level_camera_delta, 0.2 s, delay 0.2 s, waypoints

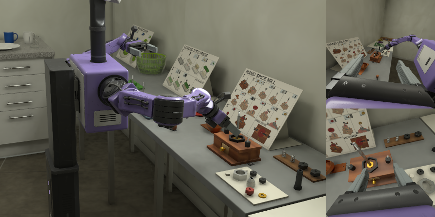R 297 645 1663, 69 66 29, 39 0 -92, 70. L -65 440 2167, 63 7 -78, -78 7 -62, 94. Base. Camera 784, 1 32 95, 100 -3 0

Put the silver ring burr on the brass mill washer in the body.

R497515380500508502500 L500500499500500500500 B500500500
